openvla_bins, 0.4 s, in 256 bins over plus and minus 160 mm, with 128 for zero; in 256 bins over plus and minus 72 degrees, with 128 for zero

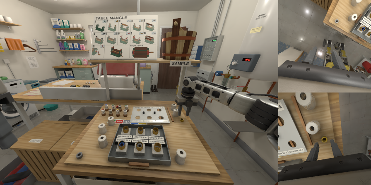R 279 134 585, 1 92 40, 100 2 -5, 38. L -287 97 176, -1 92 40, 98 -7 17, 50. Base. Head -11 23. Camera 425, 0 -92 -40

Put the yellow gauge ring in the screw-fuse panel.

128 131 130 128 129 128 88 128 128 128 128 128 128 115 128 128 128 128 128
